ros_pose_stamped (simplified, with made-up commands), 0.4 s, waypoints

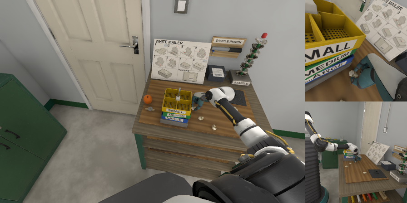R 446 -488 27, -1 21 -98, 100 -6 -2, 10, tips 15 28 125, 15 61 126, 6 44 71, -10 40 63, -21 39 57. Base. Head -24 49. Camera 62 -38 694, 60 -26 -76, -41 -91 0
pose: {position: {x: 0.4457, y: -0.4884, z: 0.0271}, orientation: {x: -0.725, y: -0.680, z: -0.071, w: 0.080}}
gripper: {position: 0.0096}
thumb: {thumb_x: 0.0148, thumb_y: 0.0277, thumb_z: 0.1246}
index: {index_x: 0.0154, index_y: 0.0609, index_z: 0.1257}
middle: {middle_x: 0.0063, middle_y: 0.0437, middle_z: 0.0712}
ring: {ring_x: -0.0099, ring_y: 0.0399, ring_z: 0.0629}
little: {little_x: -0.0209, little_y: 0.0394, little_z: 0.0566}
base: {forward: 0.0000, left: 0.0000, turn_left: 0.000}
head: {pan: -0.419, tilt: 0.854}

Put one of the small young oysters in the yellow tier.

pose: {position: {x: 0.4457, y: -0.4915, z: 0.0645}, orientation: {x: -0.725, y: -0.680, z: -0.070, w: 0.081}}
gripper: {position: 0.0000}
thumb: {thumb_x: 0.0160, thumb_y: 0.0354, thumb_z: 0.1225}
index: {index_x: 0.0164, index_y: 0.0539, index_z: 0.1237}
middle: {middle_x: 0.0064, middle_y: 0.0439, middle_z: 0.0662}
ring: {ring_x: -0.0099, ring_y: 0.0408, ring_z: 0.0592}
little: {little_x: -0.0213, little_y: 0.0405, little_z: 0.0534}
